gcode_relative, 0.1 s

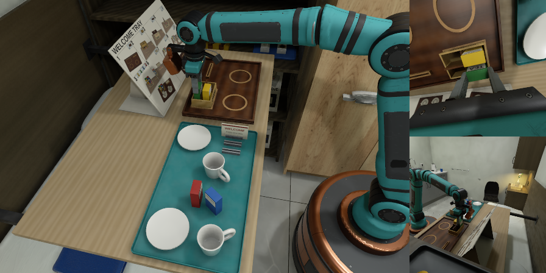R 814 -137 90, 0 0 -100, -6 100 0, 43. Camera 544 644 727, 20 -64 -74, -96 -27 -4

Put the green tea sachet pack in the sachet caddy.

G91 G1 X0.0 Y0.0 Z0.0 A0.0 B0.0 C0.0 S41.2
